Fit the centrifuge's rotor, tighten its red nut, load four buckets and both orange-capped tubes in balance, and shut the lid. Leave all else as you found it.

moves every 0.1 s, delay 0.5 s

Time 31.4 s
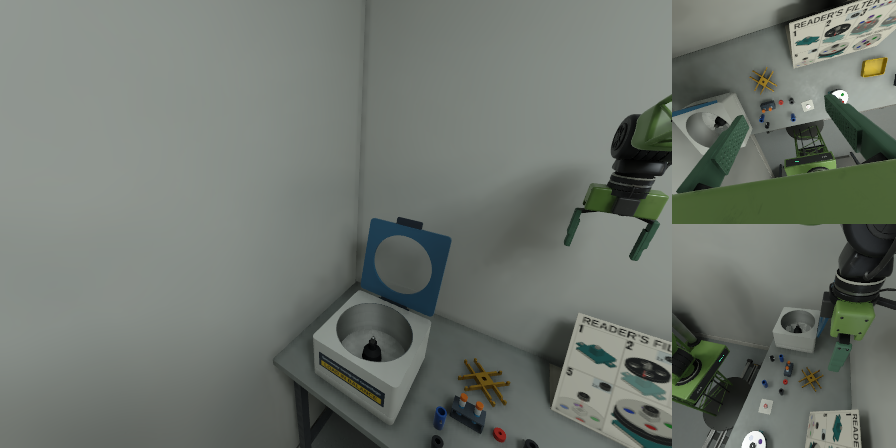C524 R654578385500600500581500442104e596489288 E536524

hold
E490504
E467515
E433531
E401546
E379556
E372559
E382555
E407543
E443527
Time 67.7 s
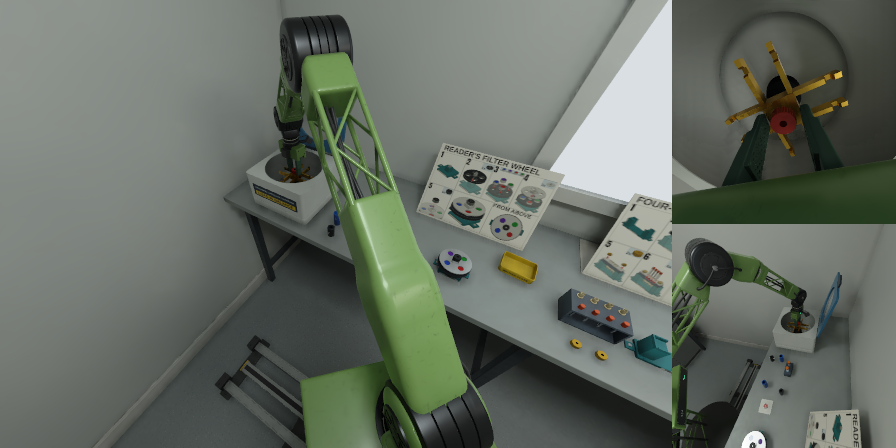C546 R455669487500600500580500440040e490537400 E488546

R500500500500460499500
R500500500500459499500
R500500500500459500500
R501500500500459500500
R500500500500459500500
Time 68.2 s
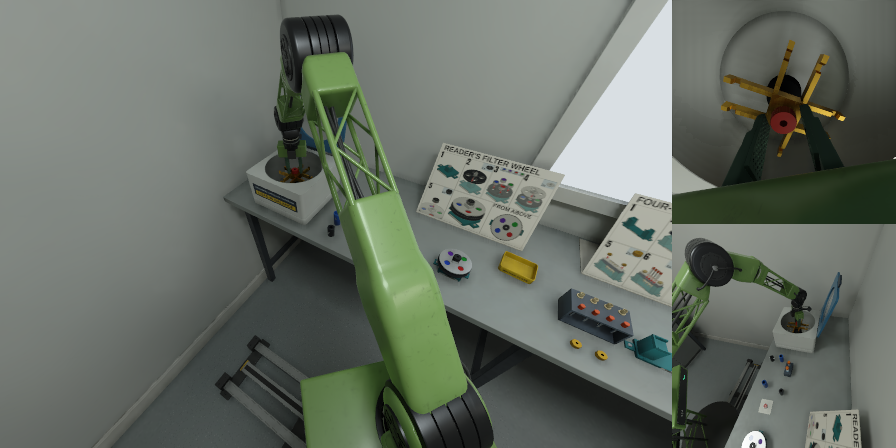C546 R455669487500600500599500512040e490537401 E488546

R500500500500459500500
R500500500500459500500
R500500500500459500500
R500500500500459500500
R500500500500459500500
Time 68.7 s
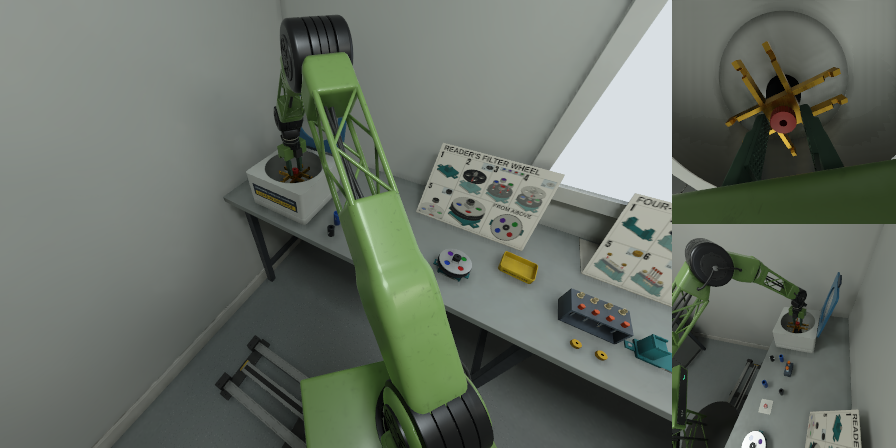C546 R455669487500600500563500578040e490537401 E488546

R500500500500459500500
R500500500500459500500
R500500500500459500500
R500500500500459500500
R500500500500459500500
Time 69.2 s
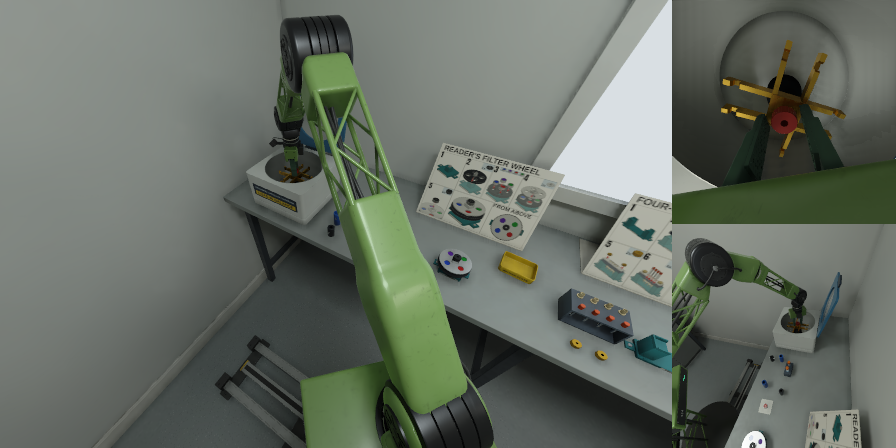C546 R455669487500600500491500600040e490537401 E488546

R500500500500459500500
R500500500500459500500
R500500500500459500500
R500500500500459500500
R500500500500466500500
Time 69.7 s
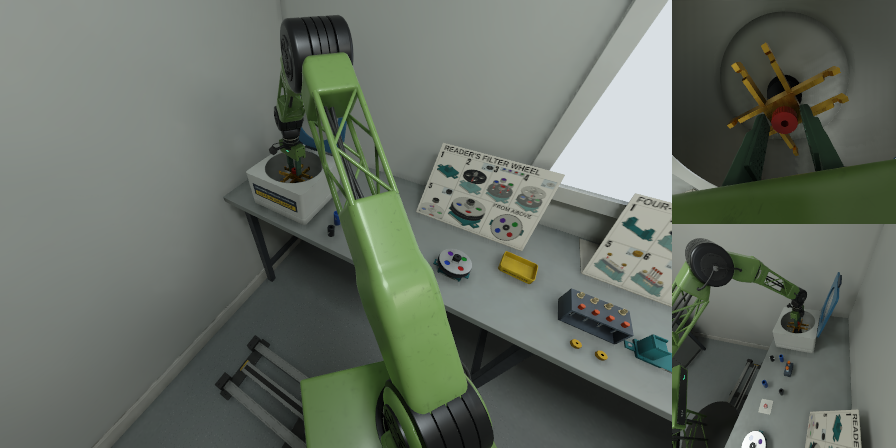C546 R455669487500600500424500565040e490537401 E488546

R500500500500482500500
R500500500500494500500
hold
R500500500500500500478
hold
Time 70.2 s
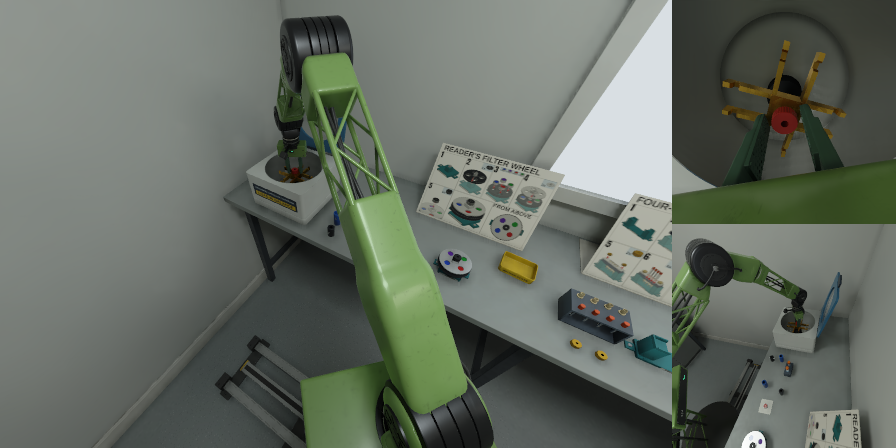C546 R455669487500600500400500496040e490537401 E488546

hold
hold
hold
hold
R501500500500507500500
